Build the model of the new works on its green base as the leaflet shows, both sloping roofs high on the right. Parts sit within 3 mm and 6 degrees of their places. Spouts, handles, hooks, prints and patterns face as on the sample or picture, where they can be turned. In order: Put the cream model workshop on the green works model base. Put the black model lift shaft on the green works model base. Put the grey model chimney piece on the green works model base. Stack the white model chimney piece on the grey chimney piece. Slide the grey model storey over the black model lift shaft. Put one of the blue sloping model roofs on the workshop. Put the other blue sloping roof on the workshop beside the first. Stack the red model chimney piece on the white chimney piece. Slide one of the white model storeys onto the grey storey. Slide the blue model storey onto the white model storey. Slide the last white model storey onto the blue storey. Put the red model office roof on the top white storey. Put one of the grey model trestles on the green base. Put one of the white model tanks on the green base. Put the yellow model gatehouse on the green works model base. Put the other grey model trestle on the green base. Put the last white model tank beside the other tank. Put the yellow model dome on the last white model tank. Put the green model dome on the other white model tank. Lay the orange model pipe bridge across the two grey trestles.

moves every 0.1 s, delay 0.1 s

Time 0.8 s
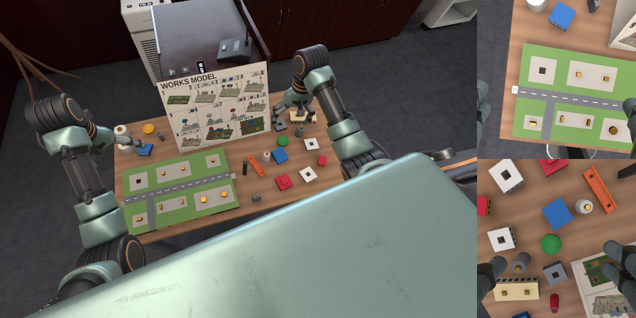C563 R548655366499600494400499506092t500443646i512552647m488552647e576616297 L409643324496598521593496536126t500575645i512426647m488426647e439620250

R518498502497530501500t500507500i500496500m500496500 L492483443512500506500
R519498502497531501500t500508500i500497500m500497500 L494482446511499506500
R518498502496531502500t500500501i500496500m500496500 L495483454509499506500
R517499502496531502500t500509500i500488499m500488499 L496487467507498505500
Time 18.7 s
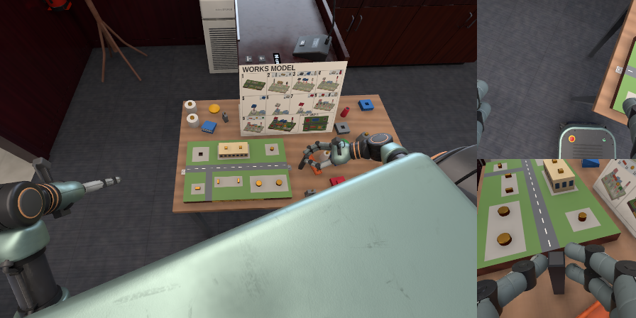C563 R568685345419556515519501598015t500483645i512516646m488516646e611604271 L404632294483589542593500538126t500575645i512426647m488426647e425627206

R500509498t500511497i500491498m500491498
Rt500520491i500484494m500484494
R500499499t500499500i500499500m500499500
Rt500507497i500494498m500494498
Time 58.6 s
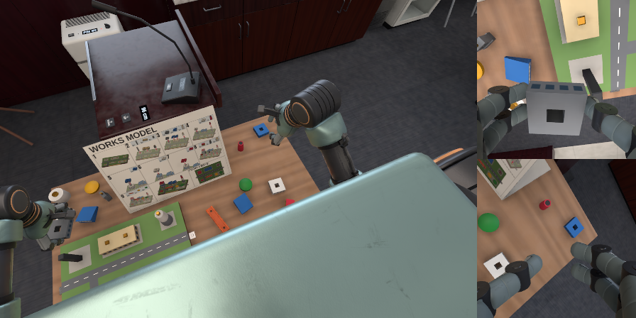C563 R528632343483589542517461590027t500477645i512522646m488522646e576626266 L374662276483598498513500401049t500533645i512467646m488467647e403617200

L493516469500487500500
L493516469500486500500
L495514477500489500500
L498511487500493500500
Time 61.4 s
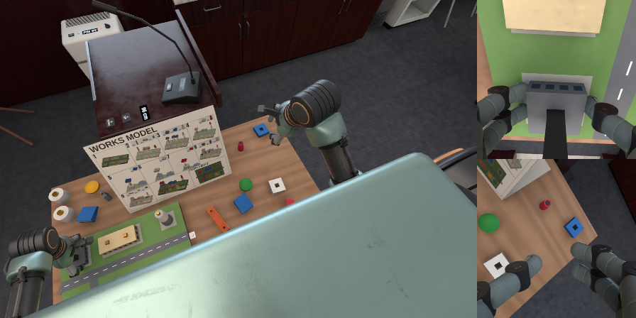C563 R528632343483589542517461590027t500477645i512522646m488522646e576626267 L370697259484598493538500408050t500534646i512466647m488466647e411619193

Lt500503500i500497500m500497500
Lt500504500i500496500m500496500
Lt500507500i500494500m500494500
hold
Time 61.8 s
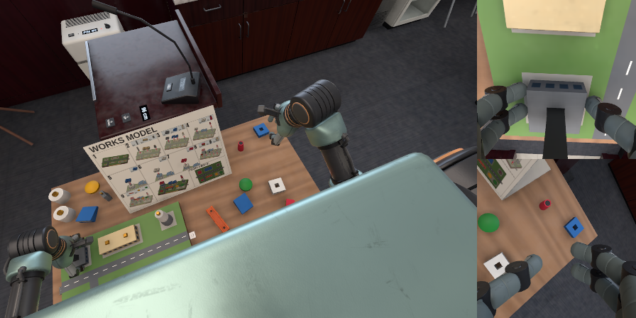C563 R528632343483589542517461590027t500477645i512522646m488522646e576626267 L370697259484598493538500408057t500537646i512463647m488463647e411619193

Li500497500
hold
L501496499
L501489499
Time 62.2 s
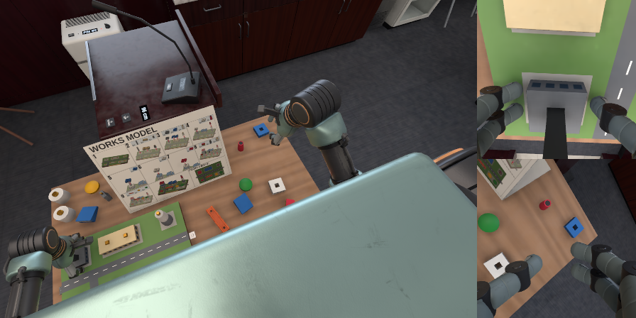C563 R528632343483589542517461590027t500477645i512522646m488522646e576626266 L370697259484598493538500408066t500542646i512459647m488459647e411619193

L501483501500499500500
L502484506
L504488515499500499500t500503500i500497500m500497500
L504491529498501497500
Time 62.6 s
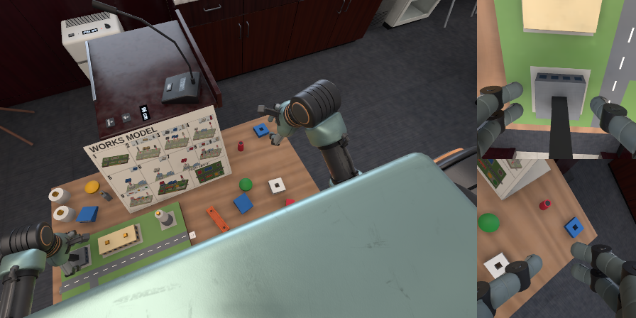C563 R528632343483589542517461590027t500477645i512522646m488522646e576626267 L370691261484598493539500408066t500542646i512459647m488459647e409618193

L500493543498504496500i500497500
L491497553498510495500
L483501554500515494500
L477505549503517493500
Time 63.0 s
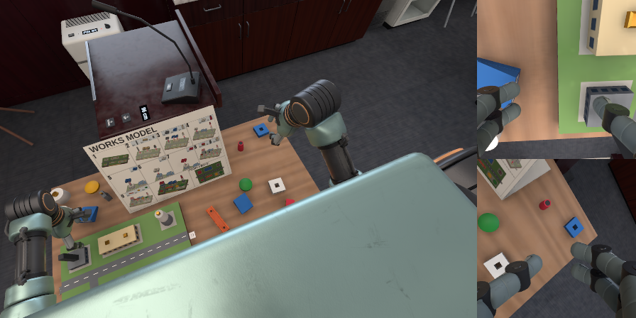C563 R528632343483589542517461590027t500477645i512522646m488522646e576626266 L368689281491599491528494404071t500545646i512457647m488457647e410622212

L478507537505515493500
L485507522506511495500
L492506510505507497500
L497503502
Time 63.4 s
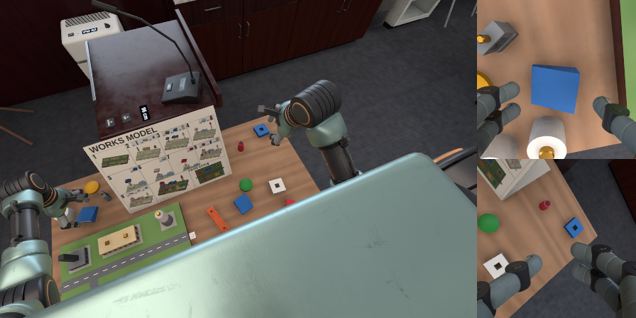C563 R528632343483589542517461590027t500477645i512522646m488522646e577626266 L361693296499600499508499400071t500545646i512457647m488456647e406617231

L500500500501501500500
hold
L501499499500500500500
L500501499
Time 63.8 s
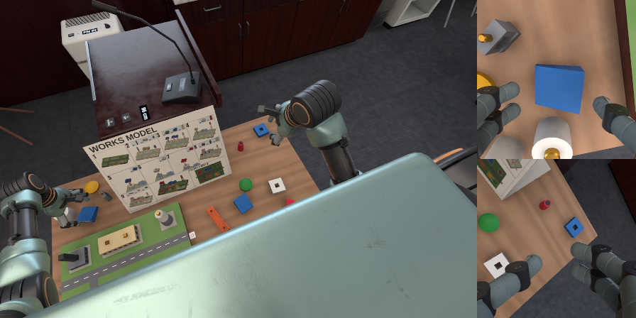C563 R528632343483589542517461590027t500477645i512522646m488522646e576626266 L360694297500600500506500400071t500545646i512457647m488456647e404616233

L500507499
L501513499t500493500i500507500m500507500
L501519499t500498500i500501500m500501500
L500520500500501500500t500490499i500507499m500507499
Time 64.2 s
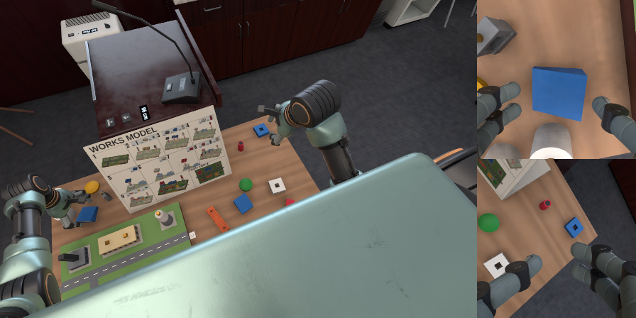C563 R528632343483589542517461590027t500477645i512522646m488522646e576626266 L360698297500600500506500400066t500542646i512459647m488459647e405616235

L501515499t500496500i500505500m500505500
L501509499500500500500t500495500
Lt500496500i500505500m500505500
Li500502500m500503500
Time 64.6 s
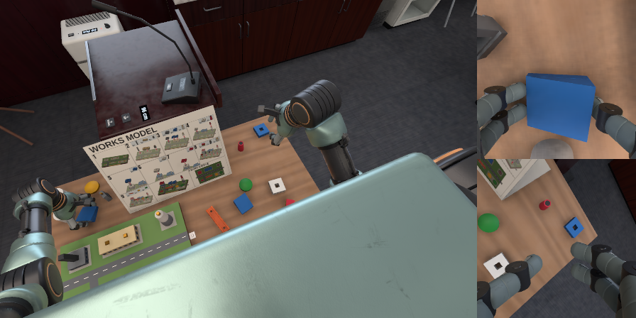C563 R528632343483589542517461590027t500477645i512522646m488522646e576626266 L360704297500600500506500400056t500537645i512464646m488464647e405614239

Lt500487498i500509499m500509499
Lt500478495i500516497m500516497
Li500517497m500517497
hold
L500498499t500484496i500515497m500515497
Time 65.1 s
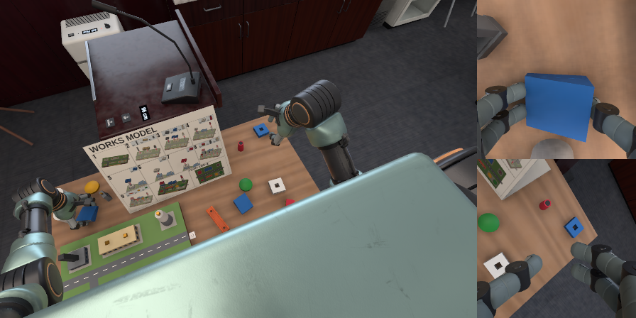C563 R528632343483589542517461590027t500477645i512522646m488522646e576626266 L360704297500600500506500400052t500534645i512464646m488465646e405614239

L500492499499498500500t500485497i500513498m500513498
L503485498500493500500t500486497i500512498m500512498
L508481494500485500500t500487497
L514479489499478500500i500511498m500511498
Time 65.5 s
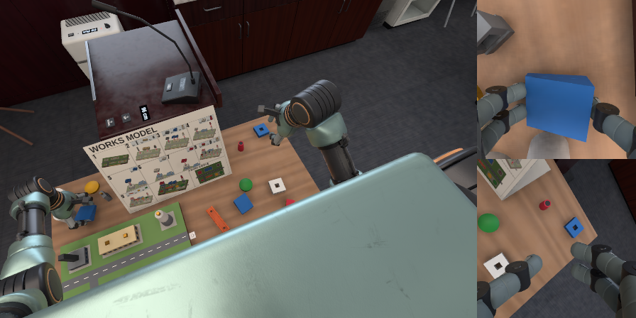C563 R528632343483589542517461590027t500477645i512522646m488522646e576626266 L360701296500600500511500401053t500534645i512465646m488465646e405615236

L520477486500473500500t500488497
L524477483500470500500
L525480482499469500500t500487497
L525484482499469500500
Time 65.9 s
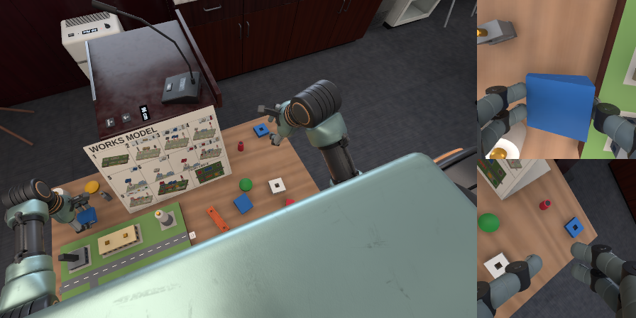C563 R528632343483589542517461590027t500477645i512522646m488522646e576626266 L368692291500600499548500412053t500535645i512465646m488465646e408620223

L525487482500468500500
L524489482500468500500
L522491481500468500500
L520493482500469500500
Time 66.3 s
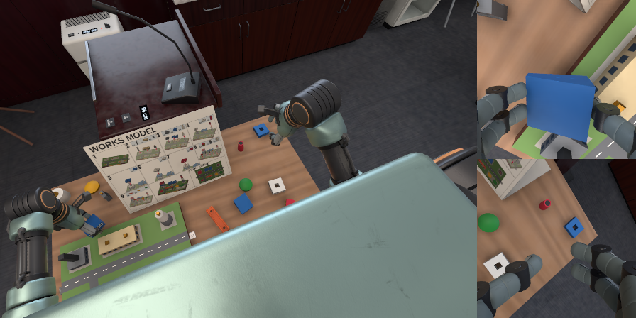C563 R528632343483589542517461590027t500477645i512522646m488522646e576626266 L380686282500600499586500449053t500535645i512465646m488465646e412623211

L520495483499469500500
L519497484500469500500
L517498484501469500500
L514500485501470500500
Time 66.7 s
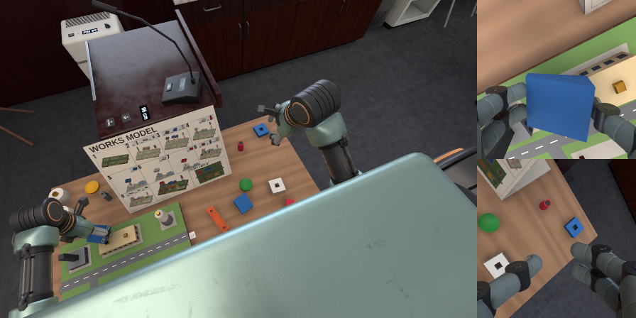C563 R528632343483589542517461590027t500477645i512522646m488522646e576626266 L388684275500600499600500494053t500535645i512465646m488465646e415623202

L510502488501472500500
L507503491501476499500
L504504494500483499500
L502503498500491500500
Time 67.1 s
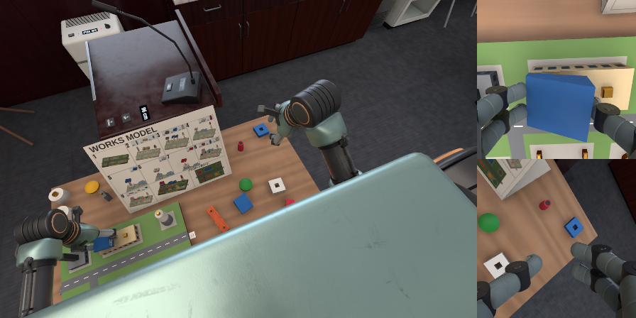C563 R528632343483589542517461590027t500477645i512522646m488522646e576626267 L392685270501600500595499532053t500535645i512465646m488465646e417622195

L501501499
L501500499500499500500
hold
hold
L500502499
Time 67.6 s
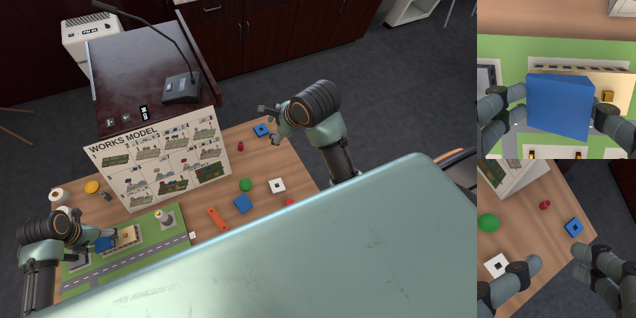C563 R528632343483589542517461590027t500477645i512522646m488522646e576626266 L392686270501600500593499538053t500535645i512465646m488465646e417623195

L499506500500499501500
L500508500
L500507499
hold
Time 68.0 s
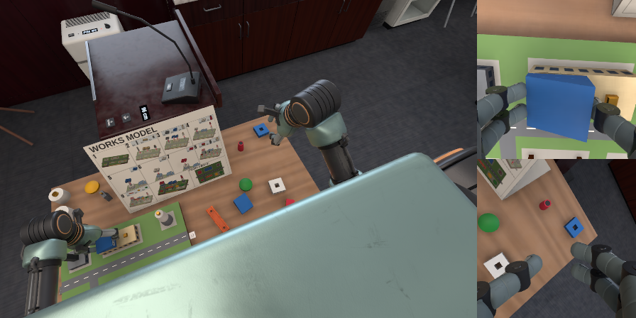C563 R528632343483589542517461590027t500477645i512522646m488522646e576626266 L392689270500600500592500539053t500535645i512465646m488465646e419623196

L501500499
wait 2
L500499500t500489498i500508499m500508499
L500498500t500496500i500503500m500503500
Lt500501500i500499500m500499500
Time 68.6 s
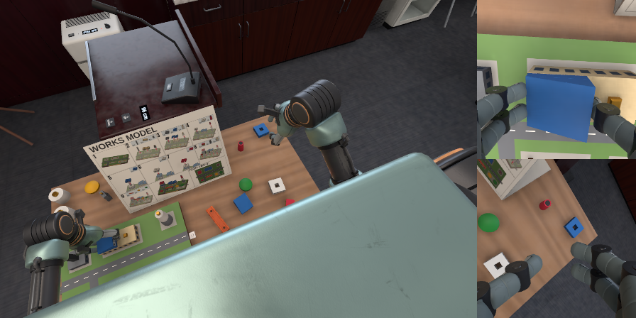C563 R528632343483589542517461590027t500477645i512522646m488522646e576626267 L392690270500600500592500539053t500535645i512465646m488465646e419623196

Lt500502500i500498500m500498500
Lt500503500i500497500m500497500
Lt500504500i500496500m500496500
Lt500505500i500496500m500496500
hold
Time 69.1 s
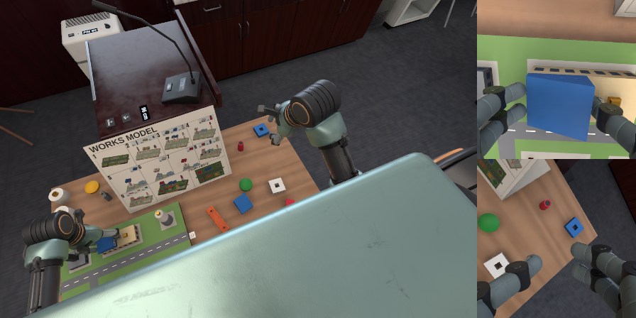C563 R528632343483589542517461590027t500477645i512522646m488522646e576626266 L392690270500600500592500539060t500539646i512462647m488462647e419623196

L501497499t500502500
L501489499
L501480499500499500500
L502471502500495500500
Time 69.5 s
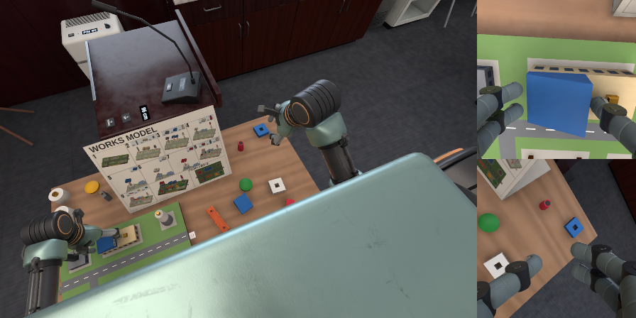C563 R528632343483589542517461590027t500477645i512522646m488522646e576626266 L392688270500600500592500539066t500542646i512459646m488459646e418623195

L504465505500491499500t500504500i500496500m500496500
L505469508500491500500
L505478507500493500500
L504488504500496500500
